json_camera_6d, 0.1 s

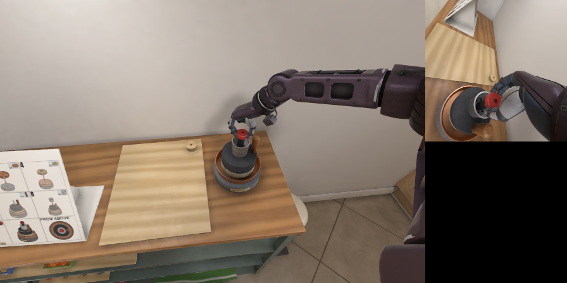R 90 -25 611, 9 69 72, -88 -28 38, 29, tips 13 18 104, 21 58 106, 5 60 106, -8 34 51, -18 33 46. Base. Camera 663, 0 -67 -75
{"arm": {"position": [0.090, -0.025, 0.611], "rotation": [-0.464, 0.663, -0.587, -0.881, -0.281, 0.379], "gripper": 0.029, "thumb": [0.013, 0.018, 0.104], "index": [0.021, 0.058, 0.106], "middle": [0.005, 0.060, 0.106], "ring": [-0.008, 0.034, 0.051], "little": [-0.018, 0.033, 0.046]}, "base": [0.000, 0.000, 0.000]}

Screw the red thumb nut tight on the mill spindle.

{"arm": {"position": [0.090, -0.025, 0.612], "rotation": [-0.733, 0.506, -0.454, -0.677, -0.486, 0.552], "gripper": 0.014, "thumb": [0.014, 0.033, 0.102], "index": [0.019, 0.050, 0.104], "middle": [0.005, 0.052, 0.104], "ring": [-0.008, 0.034, 0.049], "little": [-0.017, 0.034, 0.044]}, "base": [0.000, 0.000, 0.000]}
